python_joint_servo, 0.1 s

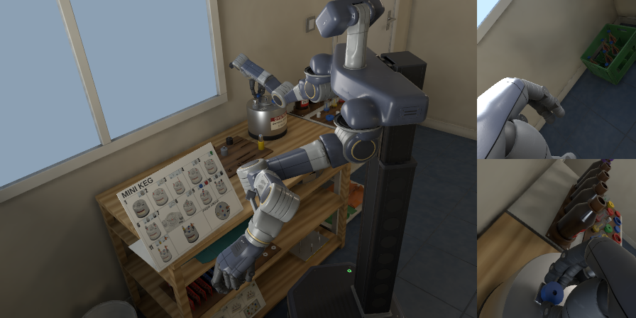R joints 66 69 -21 38 -17 -98 77, 286 -778 203, 0 0 -100, -75 -66 0, 19, tips 16 29 124, 25 63 125, 7 64 125, -10 42 56, -22 42 51. L joints 3 73 69 97 -38 -99 -65, 445 501 258, 0 0 -100, -95 -33 0, 45, tips 15 -17 124, 24 -76 126, 7 -77 125, -10 -40 66, -21 -39 60. Torso joints 602. Base. Camera 406 1125 979, 1 -85 -52, -100 4 -8
right.servo_j([1.161, 1.209, -0.360, 0.655, -0.300, -1.719, 1.346])
right.gripper.move(0.019)
right.move_thumb(0.016, 0.029, 0.124)
right.move_index(0.025, 0.063, 0.125)
right.move_middle(0.007, 0.064, 0.125)
right.move_ring(-0.010, 0.042, 0.056)
right.move_little(-0.022, 0.042, 0.051)
left.servo_j([0.050, 1.275, 1.205, 1.690, -0.671, -1.722, -1.127])
left.gripper.move(0.045)
left.move_thumb(0.015, -0.017, 0.124)
left.move_index(0.024, -0.076, 0.126)
left.move_middle(0.007, -0.077, 0.125)
left.move_ring(-0.010, -0.040, 0.066)
left.move_little(-0.021, -0.039, 0.060)
torso.move(0.602)
base.move(0.000, 0.000, 0.000)

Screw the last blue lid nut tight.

right.servo_j([1.164, 1.205, -0.361, 0.667, -0.298, -1.721, 1.335])
right.gripper.move(0.005)
right.move_thumb(0.016, 0.034, 0.123)
right.move_index(0.024, 0.060, 0.124)
right.move_middle(0.007, 0.062, 0.124)
right.move_ring(-0.009, 0.042, 0.056)
right.move_little(-0.021, 0.041, 0.052)
left.servo_j([0.051, 1.275, 1.205, 1.689, -0.671, -1.722, -1.127])
left.gripper.move(0.044)
left.move_ring(-0.010, -0.041, 0.065)
left.move_little(-0.021, -0.040, 0.060)
